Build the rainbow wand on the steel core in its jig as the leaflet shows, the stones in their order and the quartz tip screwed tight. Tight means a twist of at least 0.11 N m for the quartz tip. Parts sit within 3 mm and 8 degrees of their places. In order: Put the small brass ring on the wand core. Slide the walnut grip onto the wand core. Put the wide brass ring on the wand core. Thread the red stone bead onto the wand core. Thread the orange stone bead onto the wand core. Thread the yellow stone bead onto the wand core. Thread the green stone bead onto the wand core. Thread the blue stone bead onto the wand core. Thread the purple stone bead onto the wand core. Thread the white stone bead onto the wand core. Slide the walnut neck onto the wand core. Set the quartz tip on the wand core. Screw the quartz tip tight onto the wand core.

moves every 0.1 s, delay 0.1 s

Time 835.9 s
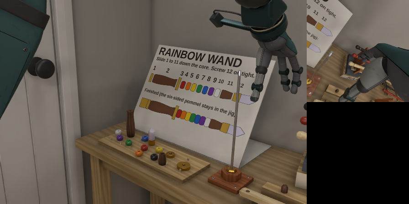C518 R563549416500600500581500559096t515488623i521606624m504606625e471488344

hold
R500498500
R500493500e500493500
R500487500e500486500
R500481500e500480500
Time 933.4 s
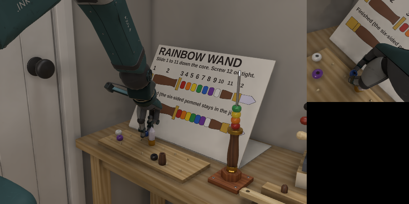C518 R496597480487599509555500584007t515531624i516561626m506544568e467485390

R519457482500504500500m500500498
R525457475500506500500
R529459471500507500500
R530460469499507500500
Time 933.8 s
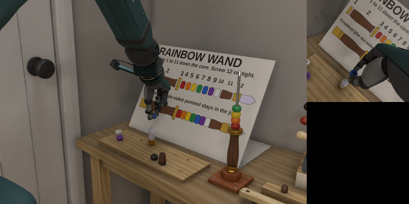C518 R505578472488599510560499580007t515531624i516561626m507544566e468470378

R531460470499507500500
R531459470499507500500
R531459469499507500500
R531459469499507500500t502507498
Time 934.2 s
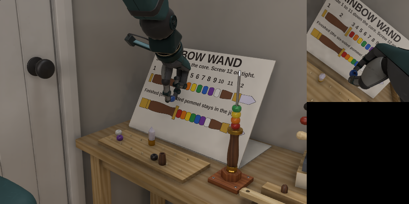C518 R515564461489599511567500574007t515531624i516561626m507544566e468462369

R531460469500508500500
R532460470500508500500
R532461469499508500500
R533462468499508500500
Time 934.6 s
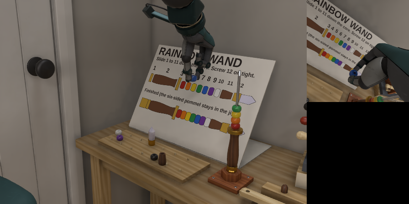C518 R528547448490599512575499566007t516531624i516561626m507544566e467454357

R532469468500508500500
R530480470500508500500
R527492473499507500500
R525501476499506500500
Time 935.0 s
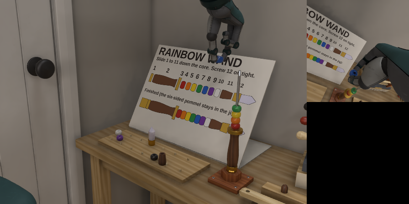C518 R540534436491599513582500557007t516531624i516561626m507544566e467451349

R520505481500505500500
R512505487
R506503493
hold
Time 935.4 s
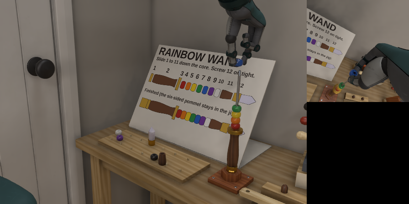C518 R548535428492599514586500551007t516531624i516561626m507544566e469451347

R501500499500500500500
hold
hold
R501502499
R501504499
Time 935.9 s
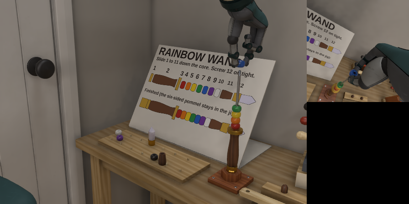C518 R548535427492599514586500551007t516531624i516561626m507544566e469451347

R501507499
R500509500
R500515500500500500500
R500522500
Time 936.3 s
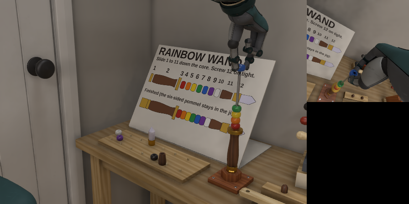C518 R549538427492599513586500551007t516531624i516561626m507544566e470451348

R500531500
R500536500
R500532500
R500523500
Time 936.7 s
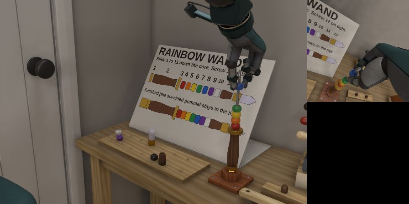C518 R549550427492599513586500551007t516531624i516561626m507544566e473454351

R500514500
R500508500
hold
R500501500
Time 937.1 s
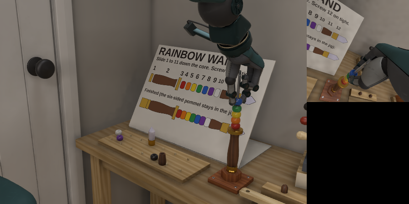C518 R549557427492599513586500551007t516531624i516561626m507544566e476456353

Rt500507499i501493498
hold
Rt500505499i501495499
Rt500502499i500498499
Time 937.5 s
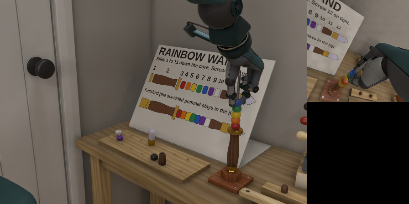C518 R549557427492599513586500551007t516531625i516561626m507544566e476456353

Rt500499500i500501500
Rt500497500i499503500
Rt501495500i500505500
Rt500493500i500508500m500499503
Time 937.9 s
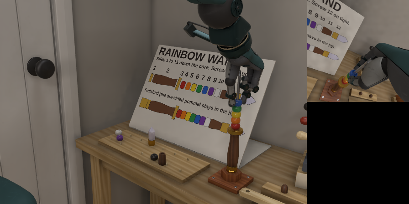C518 R549557427492599513586500551009t516529625i516563626m507544566e476456353

Rt500497500i500505500m500498504
Rt499499500m500498504
R500499499m500501505
R503492494500501500500m500500503
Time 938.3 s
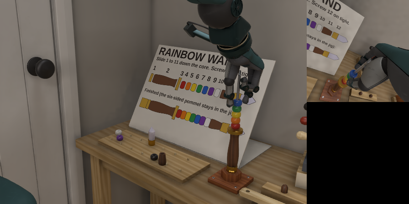C518 R549557427492599513586500551016t516524625i516569626m507542570e476456353

R505482491500502500500
R505468492500502500500m500501502
R502456496
R497451501501501500500
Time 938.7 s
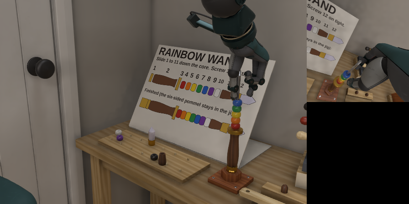C518 R550550425493599514587500549016t515525625i515569626m507542573e474454350

R490453507502500501500
R476469519503498502500
R464489529503496502500
R458505533504495502500
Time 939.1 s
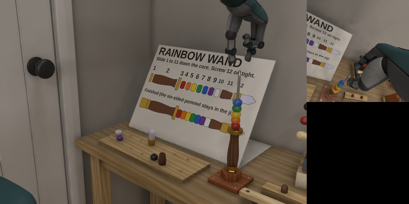C518 R546532428492598516587499549017t515525625i515569626m507544574e467449346

R458514533504495502500
R459522531505496502500
R460528529505496502500
R460531528504496503500
